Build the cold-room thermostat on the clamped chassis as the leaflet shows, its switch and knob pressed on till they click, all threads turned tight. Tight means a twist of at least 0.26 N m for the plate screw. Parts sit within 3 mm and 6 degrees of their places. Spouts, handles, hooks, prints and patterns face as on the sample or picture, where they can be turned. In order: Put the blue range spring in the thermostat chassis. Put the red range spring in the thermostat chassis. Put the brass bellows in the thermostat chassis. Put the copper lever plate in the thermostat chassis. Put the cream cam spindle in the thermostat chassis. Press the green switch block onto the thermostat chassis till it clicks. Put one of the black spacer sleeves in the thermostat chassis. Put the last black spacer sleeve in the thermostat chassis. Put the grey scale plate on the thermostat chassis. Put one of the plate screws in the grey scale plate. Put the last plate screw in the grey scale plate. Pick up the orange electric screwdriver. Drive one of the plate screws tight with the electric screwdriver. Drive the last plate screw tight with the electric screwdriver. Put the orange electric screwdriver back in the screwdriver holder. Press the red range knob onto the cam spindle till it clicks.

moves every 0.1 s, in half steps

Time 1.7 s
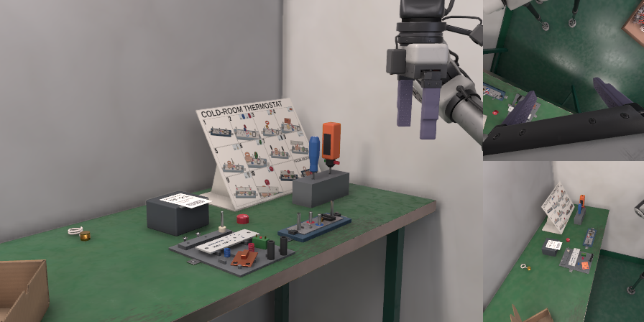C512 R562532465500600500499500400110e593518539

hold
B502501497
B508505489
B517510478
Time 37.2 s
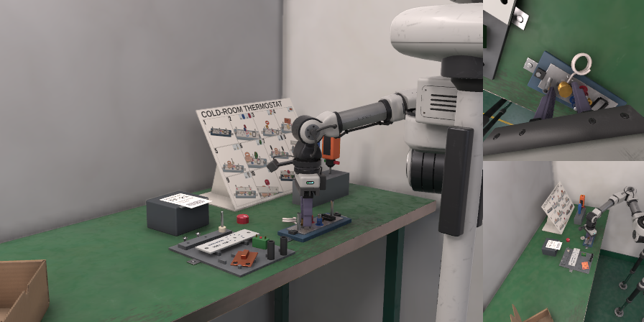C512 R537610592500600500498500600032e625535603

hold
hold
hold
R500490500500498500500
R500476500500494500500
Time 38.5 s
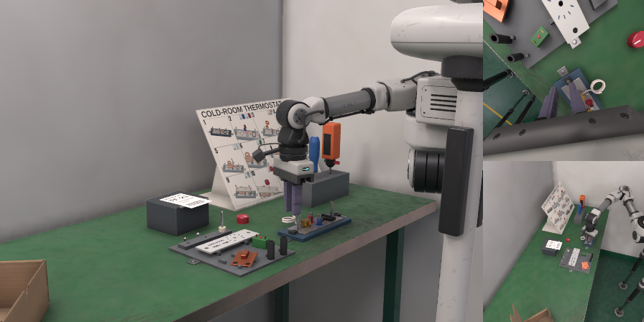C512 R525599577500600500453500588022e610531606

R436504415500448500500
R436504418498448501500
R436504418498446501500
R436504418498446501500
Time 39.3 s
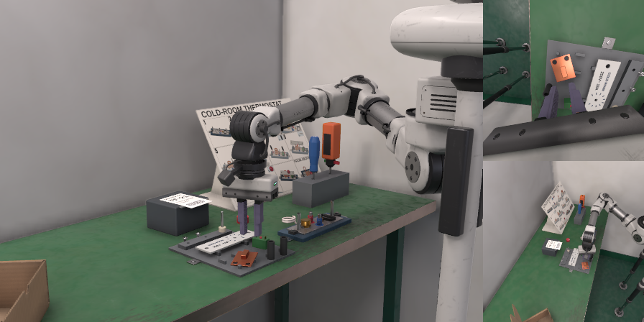C512 R500602545500600500407500537022e567534605

R484530480498488501500
R494524492500496500500
R499514498
hold
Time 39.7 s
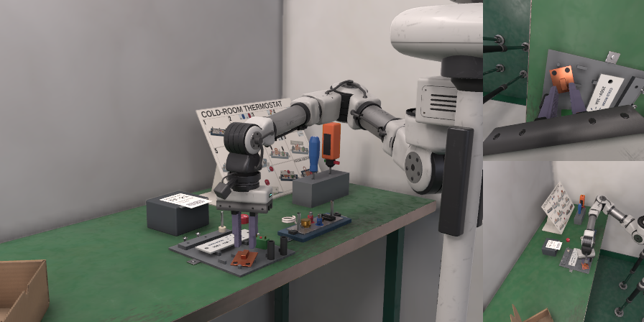C512 R498607542500600500405500532022e563536604

hold
hold
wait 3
R502510499
R500520497500498500500
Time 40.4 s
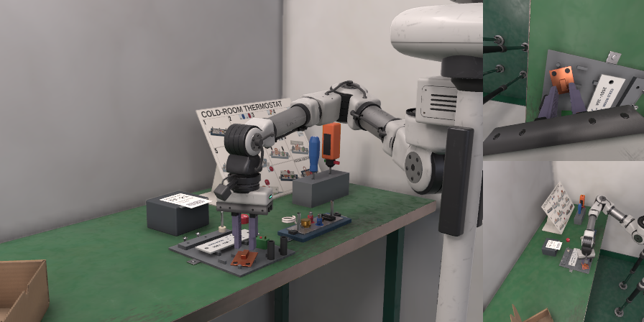C512 R498608542500600500405500533022e563537604

R499524498
R499520498
R500512500
hold
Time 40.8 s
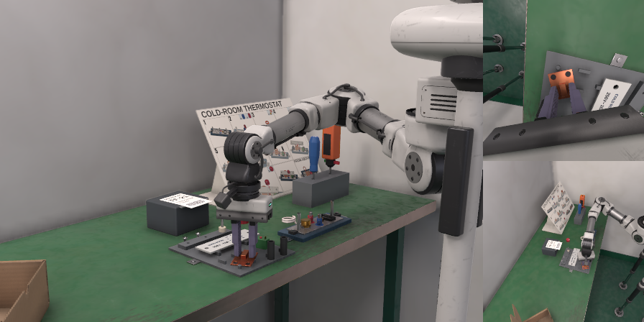C512 R498612542500600500405500532022e562539604

hold
R500500500500500500487
hold
hold
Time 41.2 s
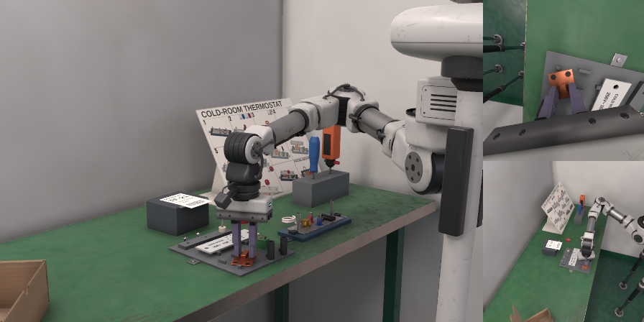C512 R498612542500600500405500532022e562539604

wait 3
R500500500500500500497
R500500500500500500497
R500500500500500500497
R500500500500500500497
R500500500500500500497
R500500500500500500497
R500500500500500500497
R500494500500502500497
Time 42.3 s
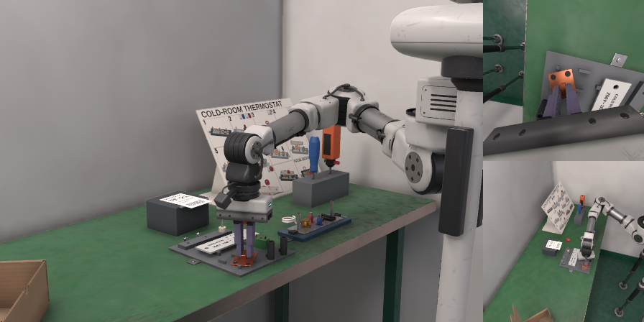C512 R498612542500600500405500532011e562539604

R500482500500504500497
R500470500500518500497
R501462502500540500497
R506462508500558500497
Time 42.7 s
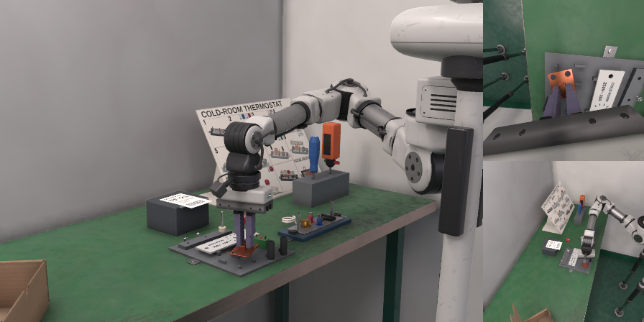C512 R498605542500600500413500549011e563535604

R514470520500564500497
R520482528502564499497
R527492533502564499504
R528496534502564499500
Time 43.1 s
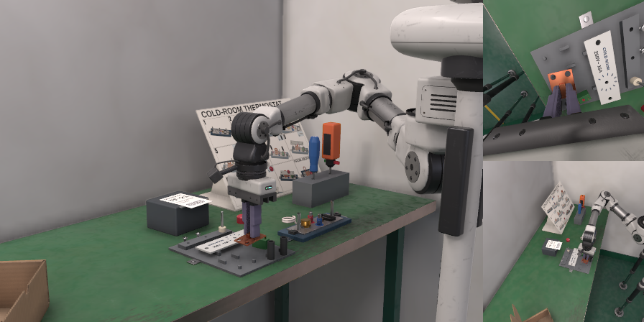C512 R502602548500600500444500583011e570530605

R528496534500564500500e550488508
R527496533500564500500e546510512
R525496534500564500500e544524516
R525496534502564499500e546510512
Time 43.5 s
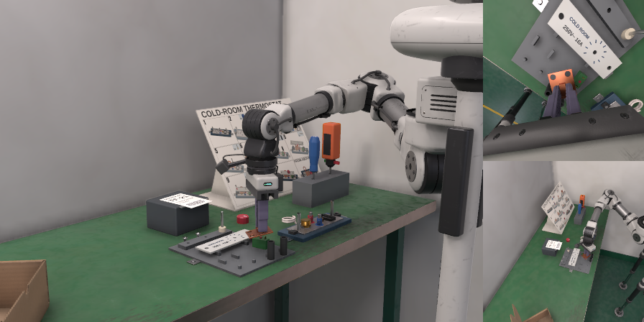C512 R508601555500600500486500599011e580531607

R528496534502564499500
R528496534502564499500
R528496534499564498500e548490499
R525496534500564500500e548518508
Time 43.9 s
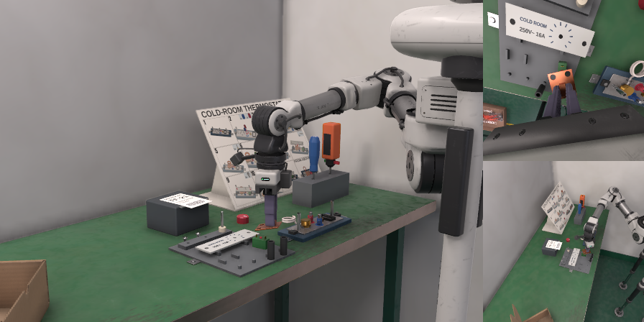C512 R513600562500600500532500595011e590528607

R525496534500564500500e543520506
R526496535502564499500e544504500
R528496534502564499500e546486493
R527496533500564500500e546482490
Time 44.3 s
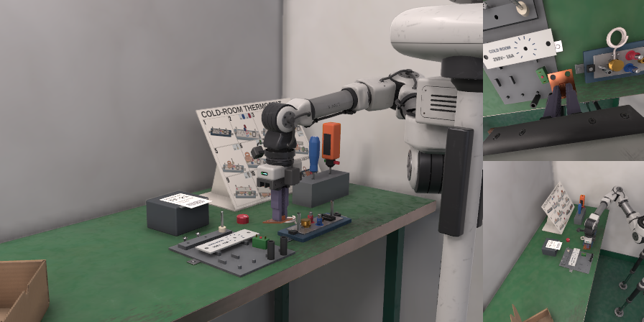C512 R519599569500600500570500571011e599530607

R527496533500564500500e545488492
R526496535499564498500e543516499
R526498535500564497500e541518500
R526498535500564500500e543506493
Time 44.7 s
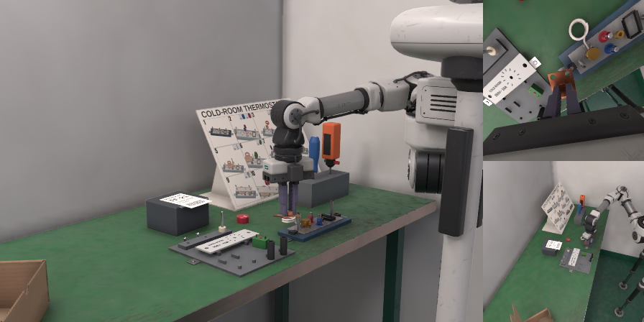C512 R524599576501600500595500532011e608531606

R527496533502564499500
R527494533502564499500
R525496534502564499500
R526496535500564500500e541506490
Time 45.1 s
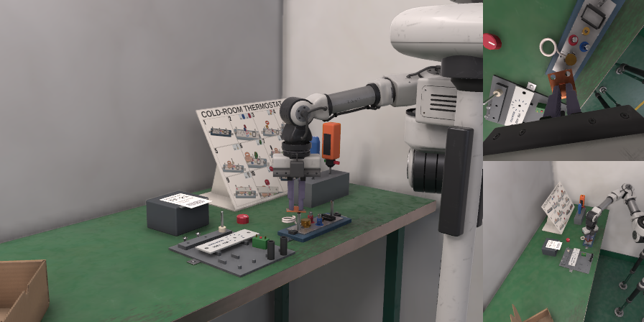C512 R530598583500600500599500487011e616527603

R528496534500564500500e540526496
R528496534500564500500e538518492
R527498533500564500500
R524504532500558500500
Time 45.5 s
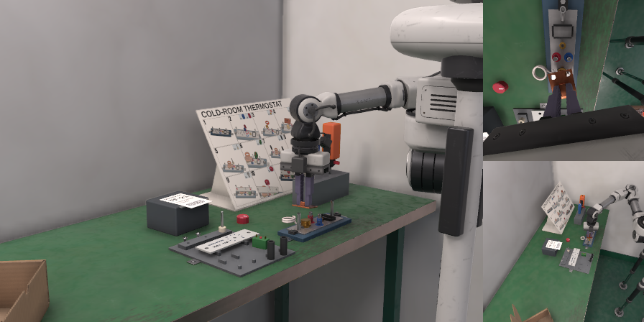C512 R535597590500600500583500445011e625530601

R521516529499548498500
R516526523499532498500
R509528511
R504522505
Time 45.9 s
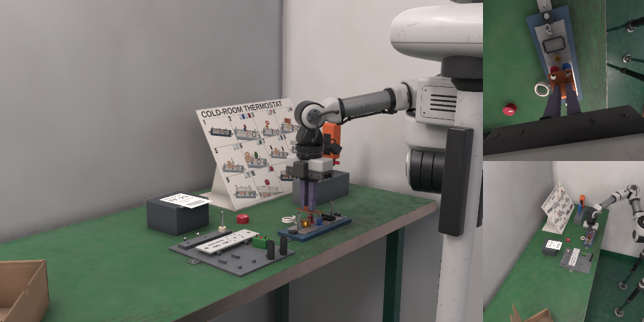C512 R538602594500600499571499430011e628530600

hold
R500502500
hold
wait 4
R500502500504500499500
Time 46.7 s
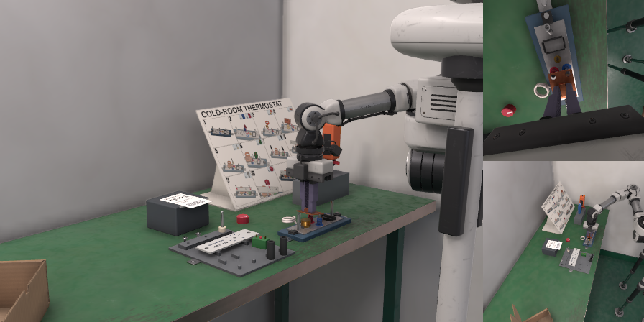C512 R539603594500600500572499430011e628530600

R500502500509500495500
R500502500512500490500
R500500500513500487500e468494511
R501498502513500487500e473508514
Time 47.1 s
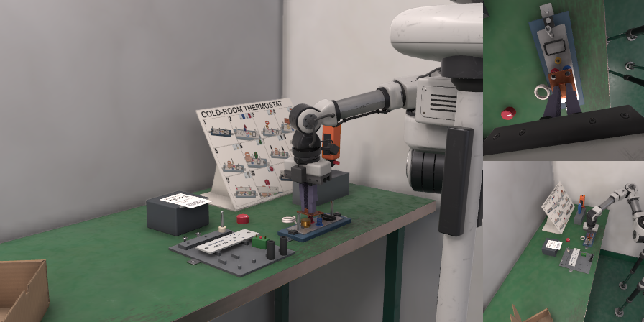C512 R538603594507599508572500430011e623528601

R501500502510500490500e477512513
hold
R500500500503500497500
hold
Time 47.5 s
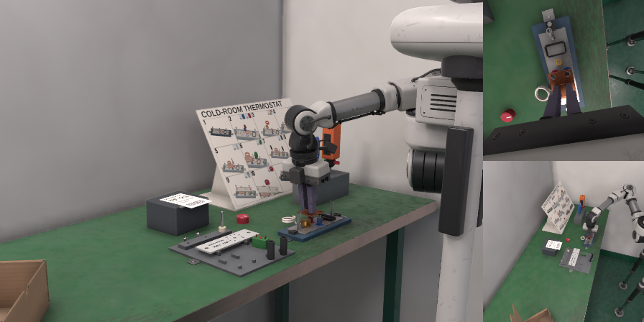C512 R539603594511599512572500430011e620529603

R500498500500500500500
hold
R500500500
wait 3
R499506498
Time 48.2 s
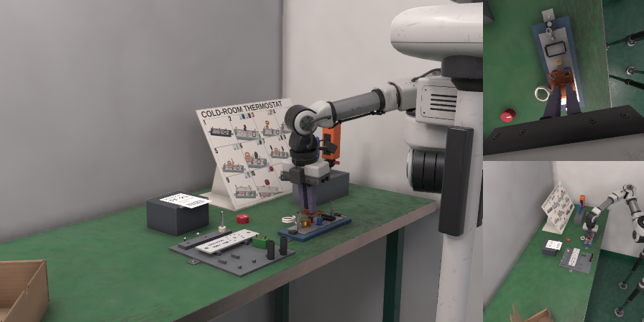C512 R539603594511599512572500430011e620529603

R499510498
R499514498
R500514500
R500514500
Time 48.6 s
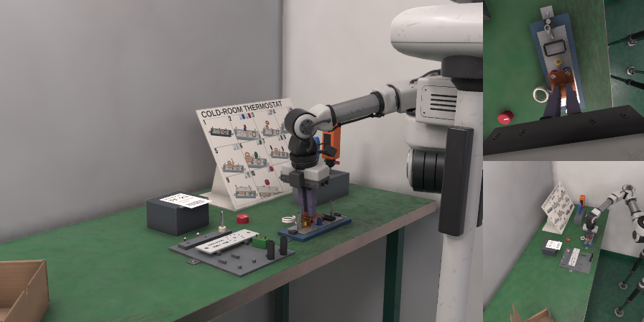C512 R539605594511599512572500430011e620530603

R500510500
R499506498
hold
hold
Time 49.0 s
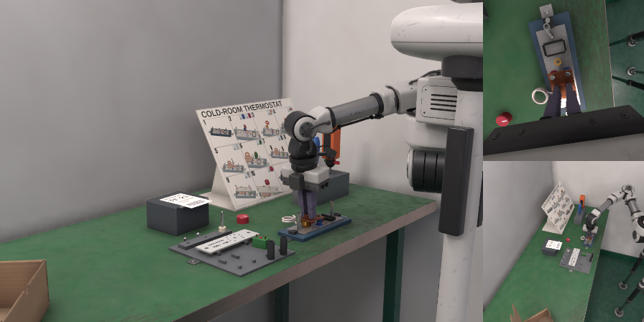C512 R539607594511599512572500430011e619530603

R500504500498500501510
R500504500498500501509
hold
hold
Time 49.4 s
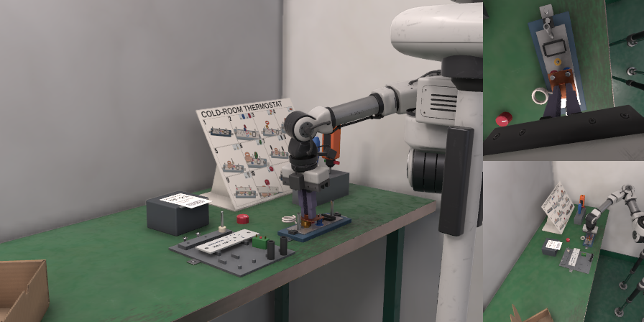C512 R539607594512599512572500430017e619530603

hold
hold
hold
hold
R500488500500496500500
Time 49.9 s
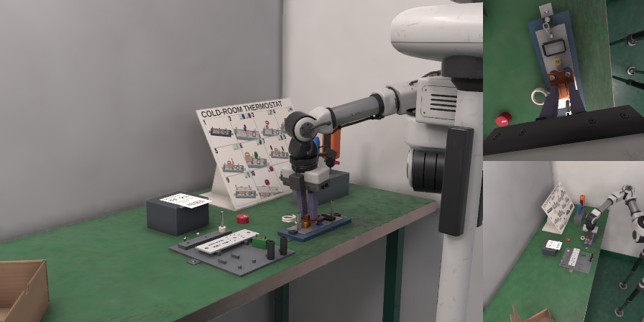C512 R539607594511599512572500430020e620531603

R499474498500492500500
R493460498498480501500
R483454498497468503496
R459464494495458504500
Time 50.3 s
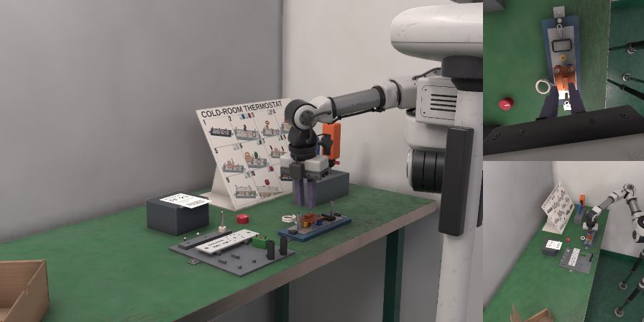C512 R536599593508599512582500443020e620528602

R434478489494452502500
R413488486494444502500
R406490484494440502500e421524526
R406490484493440504500
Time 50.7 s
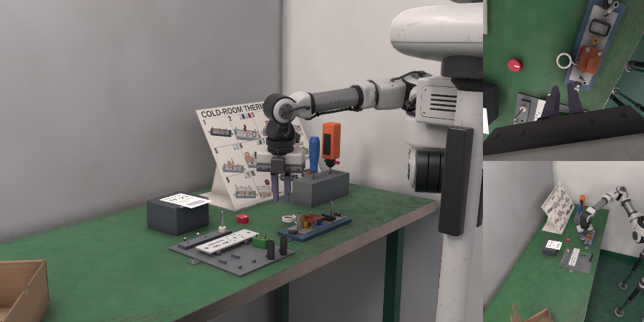C512 R519596590502600509598500480016e607531607

R405490485494440502500
R405490485494440502500
R404490483493438501500
R406490484493440501500
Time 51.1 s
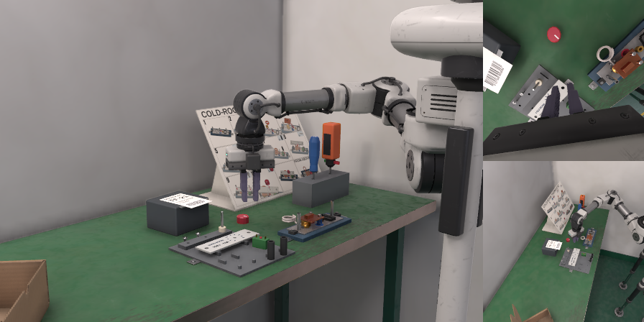C512 R499594587499600504597500523016e589535609

R411492485494442499500
R427500487494454499500
R444512489496468498500
R469520494497484500500
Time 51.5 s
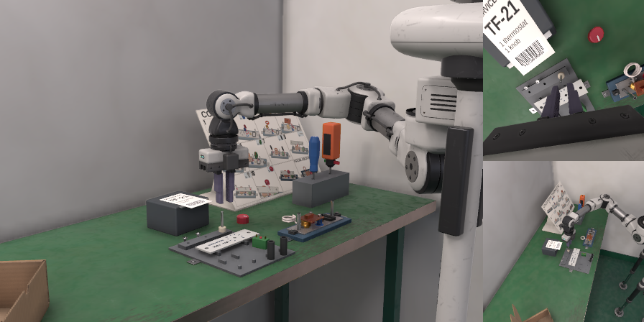C512 R485594584500600501587500550016e574538608

R486520499497494500500
R498514501
hold
hold
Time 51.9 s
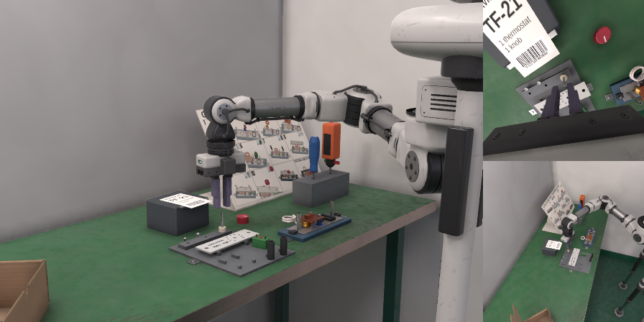C512 R484597585500600500586500551016e572540608

hold
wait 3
R500508497
R500516497
R500524497
